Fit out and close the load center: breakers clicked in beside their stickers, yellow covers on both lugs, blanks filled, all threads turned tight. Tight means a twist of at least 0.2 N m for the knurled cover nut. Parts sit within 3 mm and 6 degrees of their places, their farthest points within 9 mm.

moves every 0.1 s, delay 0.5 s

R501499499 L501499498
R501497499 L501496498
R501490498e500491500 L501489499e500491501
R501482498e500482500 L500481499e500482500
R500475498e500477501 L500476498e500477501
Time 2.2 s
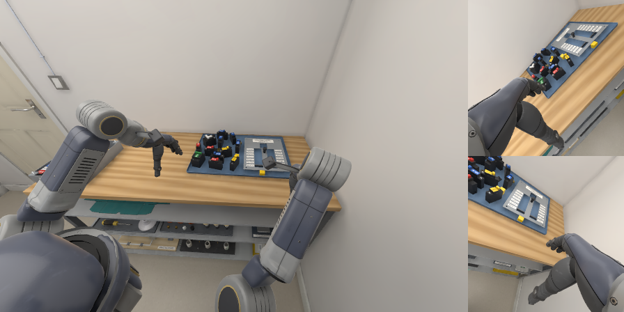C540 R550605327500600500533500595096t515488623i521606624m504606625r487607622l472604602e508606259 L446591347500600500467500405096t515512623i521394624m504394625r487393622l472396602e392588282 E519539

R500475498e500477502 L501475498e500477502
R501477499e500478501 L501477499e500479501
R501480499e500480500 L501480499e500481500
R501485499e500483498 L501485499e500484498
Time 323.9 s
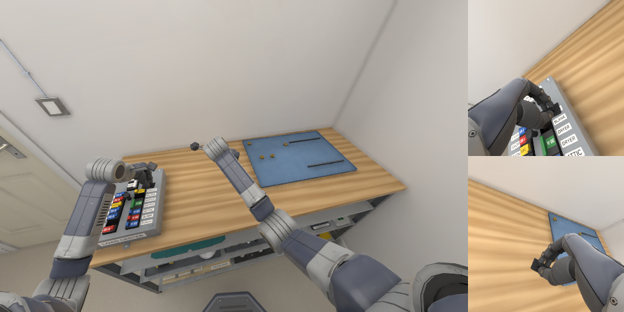C544 R494634369501600500530500596003t515537624i524555625m506556625r490543556l478542551e535615291 L413634346500600500522500403003t515462624i524445626m507444625r490458556l478459551e406621253 E497543

Rt501512496i499495498
hold
hold
hold
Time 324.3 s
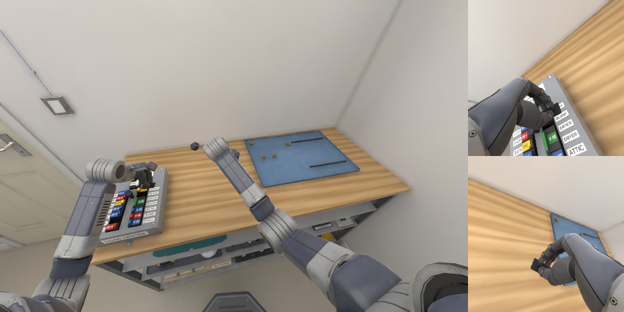C544 R493634369500600500530500596003t515537624i524555625m506556625r490543556l478542551e534615290 L412634345500600500522500403003t515463624i524445626m506444625r490458556l478459551e405621252 E497543

L493505498499499504500
L483511496498498508500
L478517494498498509500
L478521494499499507500
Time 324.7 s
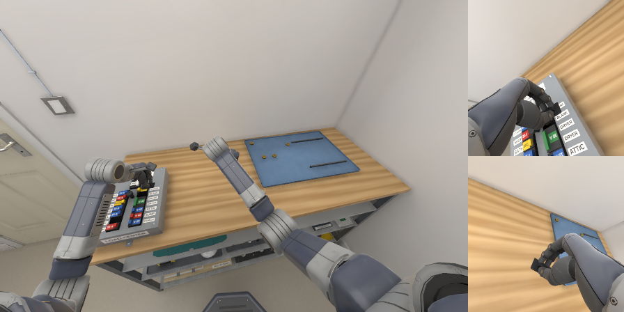C544 R493634369500600500529500596003t515537624i524556625m506556625r490543556l478542551e534615290 L412634345500600500523500403003t515463624i524445625m506444625r490458556l478459551e405621253 E497543

L484520495
R501499499 L491516497
L497512498500500501500
L500508499
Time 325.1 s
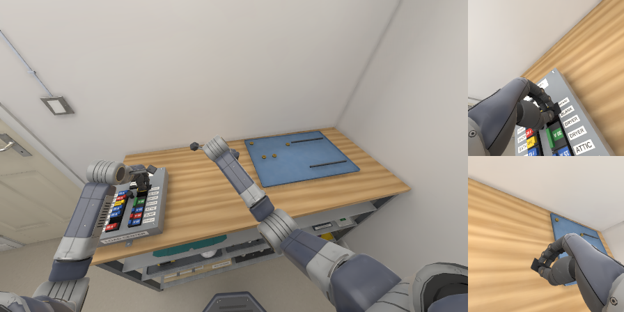C544 R493634369500600500530500596003t515537624i524556625m506556625r490543556l478542551e534615290 L406638344491600498525500403003t515463624i524445625m506444625r490458556l478459551e406622250 E497543

hold
L501500499
hold
hold
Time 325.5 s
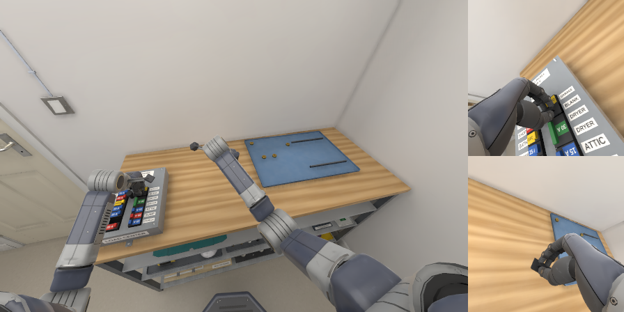C544 R493634369500600500530500596003t515537624i524556625m506556625r490543556l478542551e534615290 L400646343488599497525500403003t516463624i524445625m506444625r490458556l478459551e408624246 E497543

L502500499
L503500499m499506498
L505500500
L505500500
L503500499501500497500
L501500499501500495500
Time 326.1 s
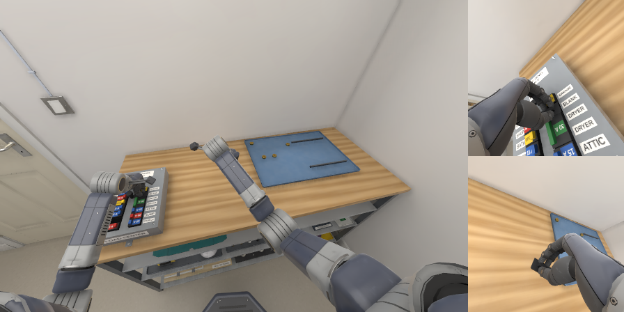C544 R493634369500600500530500596003t515537624i524556625m506556625r490543556l478542551e534615290 L400647343488599497525500403003t516463624i524445625m506444625r490458556l478459551e409625246 E497543

L499500498501500494500
L499500498501500495500e497498498
L499500498501500497500
L500500499
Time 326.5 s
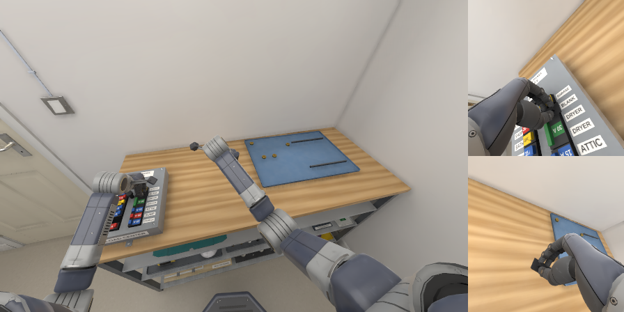C544 R493634369500600500530500596003t515537624i524556625m506556625r490543556l478542551e534615290 L402648343488599497525500403003t515463624i524445625m505444625r490458556l478459551e409625246 E497543

hold
hold
Lt501494498i499503499m500503499
L500500499500500499500t500499500i500500501m500500501
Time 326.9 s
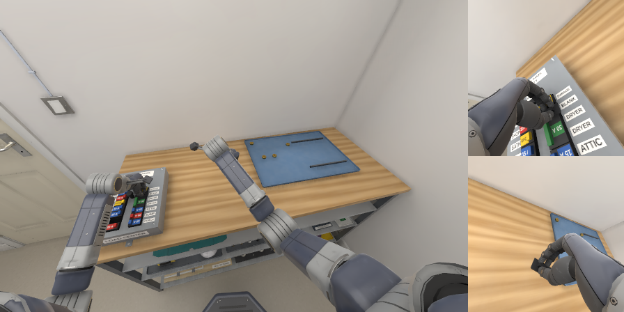C544 R493634369500600500530500596003t515537624i524556625m506556625r490543556l478542551e534615290 L401648343496600499525500403003t515462624i524445626m506444625r490458556l478459551e408625245 E497543

Lt500502500i500498500m500498500
L500499498500500498500t500503500i500497500m500497500
L500495498500501498500i500497499
L500491498500502499500m500498500
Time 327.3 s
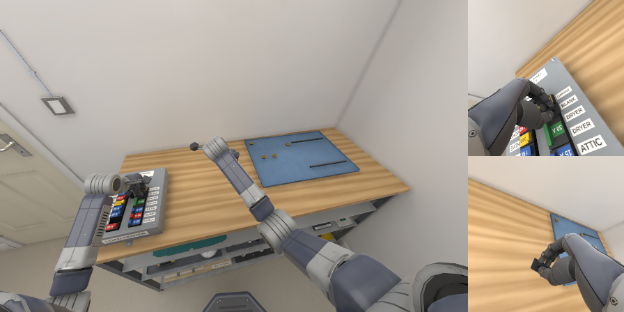C544 R493634369500600500530500596003t515537624i524556625m506556625r490543556l478542551e534615290 L401648343496600499525500403004t515463624i524444626m506444625r490458556l478459551e408625245 E497543

L501490497i500498500m500499500r500500501l500500501
L501492495501501500500i500499500r500500503l500501504
L501494492r500501503l500501503
L502498490r500502507l501502505
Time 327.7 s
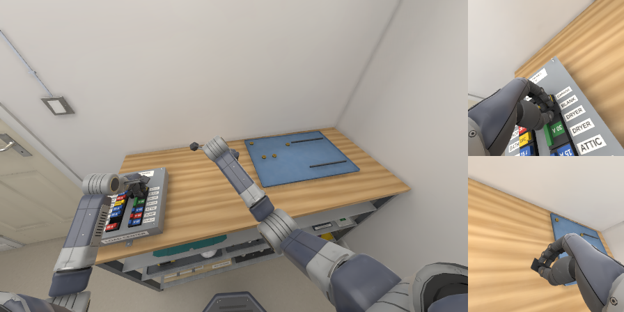C544 R493634369500600500530500596003t515537624i524556625m506556625r490543556l478542551e534615290 L401647343499600499524500403009t515465624i524442626m506442625r490458556l478459551e408625245 E497543

L502505493l501500503
L501511497m501499500r500500504l500500503
L501514499r500500502l500500502
L501516498r500500502
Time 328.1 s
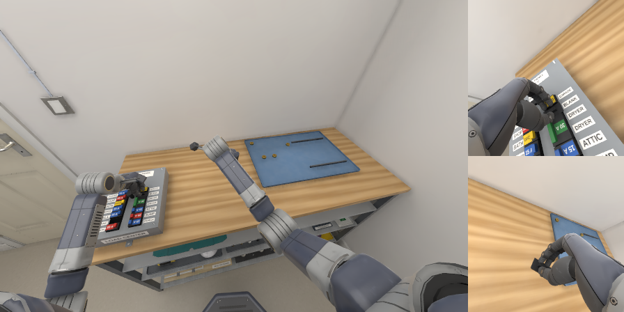C544 R493634369500600500530500596003t515537624i524556625m506556625r490543556l478542551e534615290 L401644341499600500522500403010t515466624i524440625m506441625r490458559l478459554e408625244 E497543

L501516497i500498501l501500501
L501514497l501500501
L501507498i500497502m500497502
L501501498
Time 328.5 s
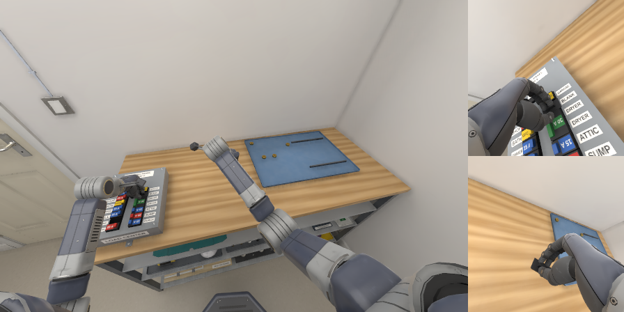C544 R493634369500600500530500596003t515537624i524556625m506556625r490543556l478542551e534615290 L401646340499600502522502403009t515466624i524442625m506442624r490459564l478460557e410627242 E497543

L501500498497500499500i500497502l500501501
Li500497501
L501501498m500498501
Li501497501
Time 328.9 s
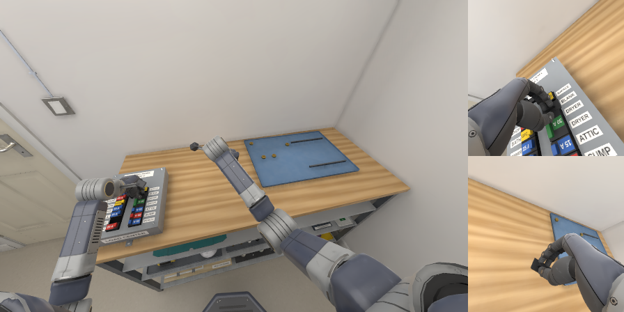C544 R493634369500600500530500596003t515537624i524556625m506556625r490543556l478542551e533615291 L401646341499600503522503403009t515466624i524442625m506442625r490459566l479460559e410627243 E497543

R500500499 L501499499t500502500i501495500m500496500
R494500499 L501490499e492494503
R487499498 L501478499i500495500e487490506
R480499497 L500473499i499500500m500501500
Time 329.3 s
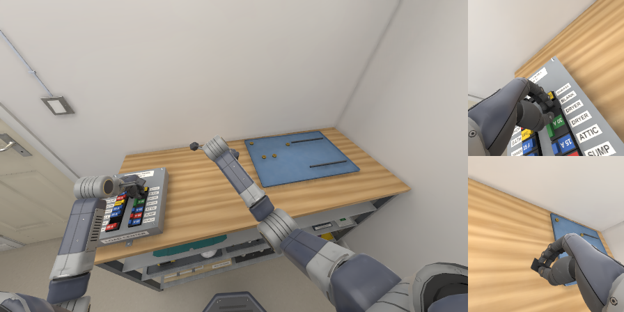C544 R493634369500600500530500596003t515537624i524556625m506556625r490543556l478542551e534615290 L401646340500600500522501402011t515466624i523441626m506440626r490460566l478461560e410626243 E497543

R476499497 L501476499i500502500
R480499498 L501485499
R487499498
R494500498
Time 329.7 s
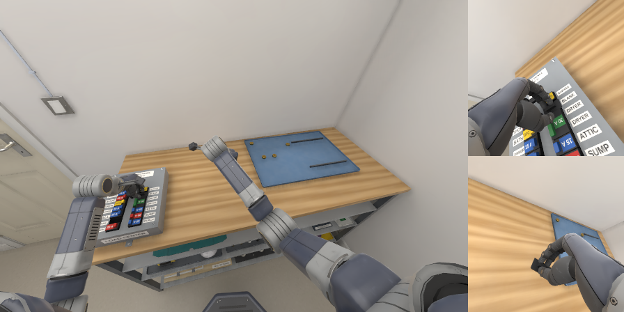C544 R490634369500600500529500596003t515537624i524556625m506556625r490543556l478542551e532614290 L401642339500600500522500403017t515467624i524436626m506436626r490460566l478461560e407624243 E497543

R499499499
hold
hold
B500500501
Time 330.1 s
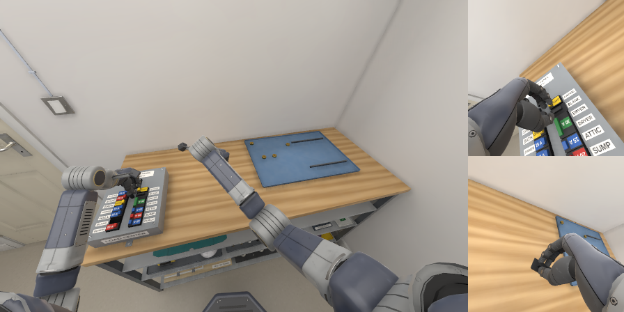C544 R482634368500600500530500596003t515537624i524556625m506556625r490543556l478542551e528611291 L401635340500600500522500403015t515468624i524438626m506438626r490460566l478461560e404622246 E497543

B499504508
B496511521
B492520535
B489527548
B487533559
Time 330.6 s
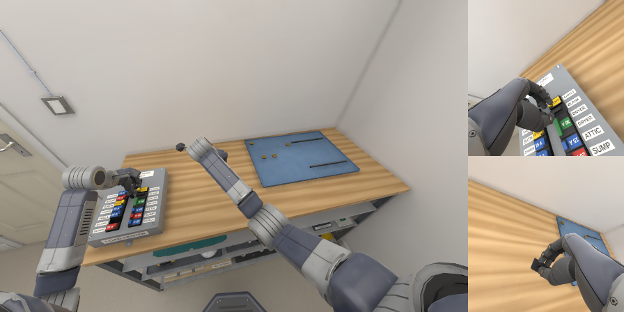C544 R481634368500600500530500596003t515537624i524556625m506556625r490543556l478542551e527610291 L401635340500600500522500402015t515468624i524438626m506438626r490460566l478461560e404622246 E497543

B486537567
B484539571
L502499499 B484539572
B484538571
